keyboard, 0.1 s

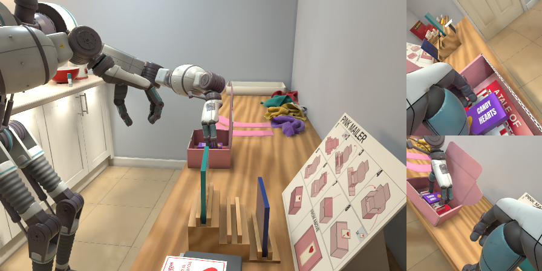R -192 241 890, 8 100 3, 96 -9 28, 46, tips 21 25 153, 30 91 155, 6 92 154. L 31 419 1156, 12 99 -2, 9 1 100, 68, tips 21 -13 153, 29 -102 155, 6 -102 154. Base. Camera 476, 0 32 95, 100 1 0

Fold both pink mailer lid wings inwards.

R> d2 w1 q1 L> r3
